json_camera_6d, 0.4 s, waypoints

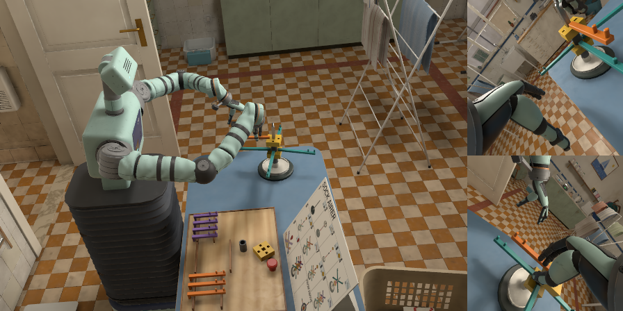R 97 -79 1806, 10 77 63, 22 -63 74, 20, tips 12 23 105, 20 55 105, 6 55 106. L 29 -153 1999, 10 79 61, -99 9 4, 81, tips 13 10 103, 18 -89 104, 3 -90 105. Base. Camera 1256, -10 -78 -61
{"right": {"position": [0.097, -0.079, 1.806], "rotation": [-0.971, -0.060, 0.231, 0.216, -0.632, 0.744], "gripper": 0.020, "thumb": [0.012, 0.023, 0.105], "index": [0.020, 0.055, 0.105], "middle": [0.006, 0.055, 0.106]}, "left": {"position": [0.029, -0.153, 1.999], "rotation": [0.022, 0.611, -0.792, -0.995, 0.094, 0.045], "gripper": 0.081, "thumb": [0.013, 0.010, 0.103], "index": [0.018, -0.089, 0.104], "middle": [0.003, -0.090, 0.105]}, "base": [0.000, 0.000, 0.000]}

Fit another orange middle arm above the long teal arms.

{"right": {"position": [0.046, 0.022, 1.725], "rotation": [-0.981, -0.029, 0.192, 0.167, -0.631, 0.758], "gripper": 0.020, "thumb": [0.013, 0.022, 0.105], "index": [0.020, 0.056, 0.105], "middle": [0.006, 0.055, 0.106]}, "left": {"position": [0.029, -0.152, 1.998], "rotation": [0.022, 0.613, -0.790, -0.995, 0.094, 0.045], "gripper": 0.081, "thumb": [0.013, 0.010, 0.103], "index": [0.018, -0.089, 0.104], "middle": [0.003, -0.090, 0.105]}, "base": [0.000, 0.000, 0.000]}
